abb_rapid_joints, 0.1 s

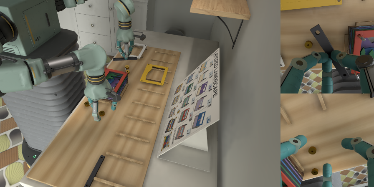R joints 101 47 -103 104 -115 100 -13, 491 -248 927, 0 1 -100, -78 -63 0, 64, tips 0 -48 147, 32 18 147, -31 18 147. L joints 100 33 -96 110 -116 105 -21, 461 129 952, 1 1 -100, 43 -90 0, 3, tips 0 16 146, 6 -3 146, -5 -3 146. Torso joints 325. Base. Camera 770 -735 1499, -19 73 -66, 96 28 3
T_ROB_R: MoveAbsJ [101.1,46.7,-103.0,104.3,-114.6,100.0,-13.2], vmax, fine, tool0;
T_ROB_R: g_MoveTo 63.9;
T_ROB_R: Set_thumb [0.0,-47.8,146.8];
T_ROB_R: Set_index [31.5,18.2,147.1];
T_ROB_R: Set_middle [-30.9,17.6,146.9];
T_ROB_L: MoveAbsJ [100.2,32.9,-96.2,109.8,-116.0,105.0,-21.2], vmax, fine, tool0;
T_ROB_L: g_MoveTo 3.0;
T_ROB_L: Set_thumb [0.0,16.2,146.3];
T_ROB_L: Set_index [5.7,-3.2,146.2];
T_ROB_L: Set_middle [-4.9,-3.1,146.5];
Set_torso [324.8];
Set_base [0.0,0.0,0.0];

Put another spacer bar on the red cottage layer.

T_ROB_R: MoveAbsJ [98.8,52.7,-104.3,96.4,-116.0,99.0,-10.4], vmax, fine, tool0;
T_ROB_R: g_MoveTo 43.9;
T_ROB_R: Set_thumb [0.0,-35.7,146.8];
T_ROB_R: Set_index [23.9,14.1,147.0];
T_ROB_R: Set_middle [-23.3,13.5,146.9];
T_ROB_L: MoveAbsJ [101.3,25.8,-96.3,110.9,-113.6,103.1,-34.0], vmax, fine, tool0;
T_ROB_L: g_MoveTo 11.2;
T_ROB_L: Set_thumb [0.0,-1.3,136.9];
T_ROB_L: Set_index [-16.8,9.3,128.7];
T_ROB_L: Set_middle [17.6,10.4,128.5];
Set_base [0.0,-0.1,0.0];
